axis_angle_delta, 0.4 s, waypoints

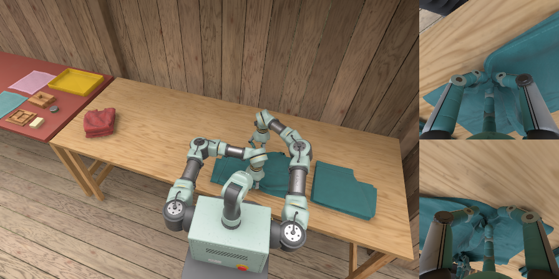R 630 -82 65, 1 -1 -100, -9 -100 0, 38, tips 0 -28 145, 22 13 145, -23 13 145. L 401 -71 28, -1 0 -100, 9 100 0, 5, tips 0 12 143, 7 -3 142, -10 -5 143. Base. Camera -390 -35 1226, 66 16 -74, 20 -98 -3

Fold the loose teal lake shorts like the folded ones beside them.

right position: 0.4 1.0 -0.3; rotation: -0.03 -0.05 1.00 16.1; gripper: 3.8; thumb: 0.0 0.1 0.0; index: -0.2 -0.2 0.0; middle: 0.3 -0.2 0.0
left position: 0.0 0.0 0.0; gripper: 1.5; thumb: 0.0 -2.1 -1.3; index: -2.4 1.3 -1.9; middle: 2.7 1.5 -2.1
base: 0.0 0.0 0.0
